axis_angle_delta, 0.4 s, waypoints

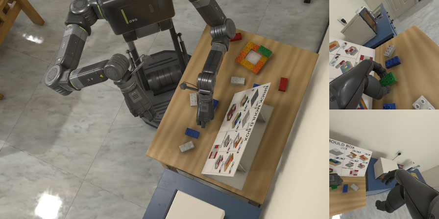R 511 -82 447, 0 0 -100, 97 26 0, 54, tips 15 12 124, 23 81 125, 6 81 125, -10 40 66, -22 39 59. L 480 120 43, 0 1 -100, -91 41 0, 25, tips 16 -27 124, 23 -68 125, 6 -67 125, -10 -41 57, -22 -41 52. Base. Camera 1061 42 1801, -36 -4 -93, 27 95 -15

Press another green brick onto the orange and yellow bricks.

right position: 0.0 -0.1 0.0; gripper: 5.4; thumb: 0.0 0.0 0.0; index: 0.0 0.0 0.0; middle: 0.0 0.0 0.0; ring: 0.0 0.0 0.0; little: 0.0 0.0 0.0
left position: -3.7 6.5 4.0; rotation: -0.07 0.03 -1.00 6.4; gripper: 1.0; thumb: 0.4 -3.4 -1.4; index: -0.2 1.9 -0.7; middle: -0.1 1.8 -0.7; ring: -0.1 -0.1 -0.1; little: 0.0 -0.1 -0.1
base: 0.0 0.0 0.0
